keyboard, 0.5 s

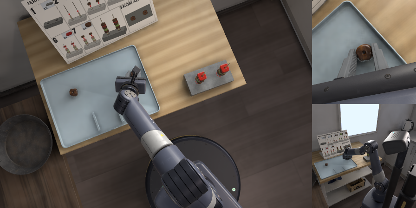R -101 1025 244, 4 79 62, 100 0 -6, 31. Base. Camera 1869, -1 99 12, 100 1 0

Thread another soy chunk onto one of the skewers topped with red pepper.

> d3 r32 w1 x4
